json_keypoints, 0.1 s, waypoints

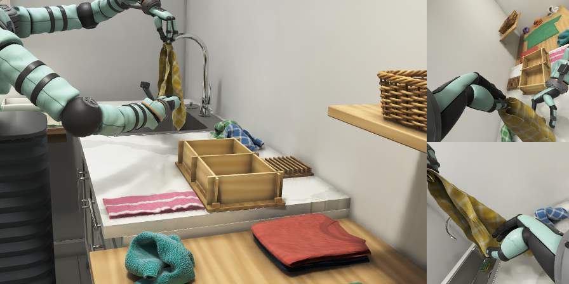R 526 -5 170, -5 100 -3, 100 5 0, 21, tips 13 23 104, 18 56 105, 3 57 105. L 535 1 353, 11 -14 -98, -63 75 -18, 0, tips 12 -32 105, 18 -44 106, 4 -43 106. Base. Camera 167 -1450 443, 33 90 -27, 94 -34 3
{"right": {"points": [532.0, -125.3, 173.2, 505.4, -6.5, 169.5, 546.4, -4.4, 169.6], "thumb": [12.8, 22.8, 104.4], "index": [17.8, 56.0, 105.1], "middle": [3.5, 57.1, 105.1]}, "left": {"points": [521.8, 18.0, 471.2, 528.7, 8.9, 351.3, 541.4, -6.2, 354.9], "thumb": [12.2, -32.3, 105.3], "index": [17.7, -44.3, 106.1], "middle": [3.8, -43.3, 105.8]}, "base": [0.0, 0.0, 0.000]}

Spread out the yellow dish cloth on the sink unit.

{"right": {"points": [531.4, -114.0, 174.3, 504.8, 4.8, 169.6, 546.8, 6.8, 169.6], "thumb": [12.9, 22.0, 104.5], "index": [17.8, 56.5, 105.2], "middle": [3.4, 56.6, 104.2]}, "left": {"points": [521.8, 16.6, 471.2, 528.8, 8.5, 351.3, 541.6, -6.6, 354.7], "thumb": [14.0, -46.1, 100.8], "index": [16.8, -35.8, 103.1], "middle": [3.2, -40.3, 104.3]}, "base": [0.4, 0.2, 0.000]}
